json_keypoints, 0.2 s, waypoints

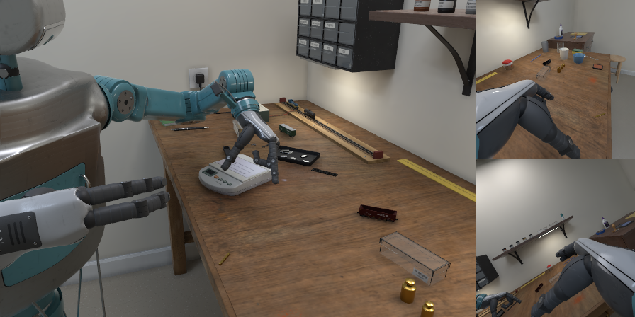R 484 -120 1045, -4 98 -20, 97 8 23, 96, tips 15 -12 123, 21 106 124, 4 106 125. L 464 284 899, -5 -58 -81, -99 -5 10, 72, tips 15 12 123, 16 -106 124, 6 -44 74. Camera 799 -420 1255, -42 82 -38, 89 46 -1
{"right": {"points": [488.6, -238.0, 1068.4, 428.0, -125.1, 1031.7, 540.6, -115.7, 1058.1], "thumb": [15.0, -12.0, 123.1], "index": [21.2, 105.6, 124.3], "middle": [4.0, 106.3, 125.3]}, "left": {"points": [470.2, 353.6, 996.2, 418.4, 281.5, 903.3, 509.7, 285.9, 894.4], "thumb": [15.1, 12.3, 123.0], "index": [15.5, -105.5, 123.8], "middle": [6.2, -43.6, 74.5]}}

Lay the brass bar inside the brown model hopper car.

{"right": {"points": [488.7, -238.3, 1068.6, 428.2, -125.3, 1031.9, 540.7, -116.0, 1058.4]}, "left": {"points": [485.0, 308.3, 989.4, 433.6, 235.6, 896.8, 524.5, 240.1, 888.0], "thumb": [15.1, 11.9, 123.1], "index": [15.7, -105.6, 124.2], "middle": [6.3, -43.5, 74.3]}}
